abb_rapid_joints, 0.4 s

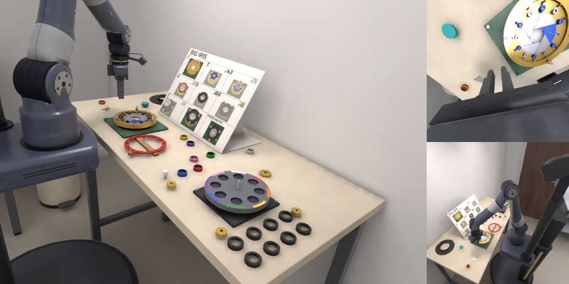R joints -36 27 105 0 48 53, 358 216 87, -1 0 -100, -30 -96 0, 17. Torso joints 488. Base. Camera -102 -898 468, 59 68 -43, 78 -61 9
MoveAbsJ [-35.8,27.4,105.1,0.2,47.8,52.9], vmax, fine, tool0;
g_MoveTo 17.0;
Set_torso [487.6];
Set_base [0.0,0.0,0.0];

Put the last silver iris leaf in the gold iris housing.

MoveAbsJ [-42.5,28.9,102.9,0.2,48.3,104.3], vmax, fine, tool0;
g_MoveTo 22.8;
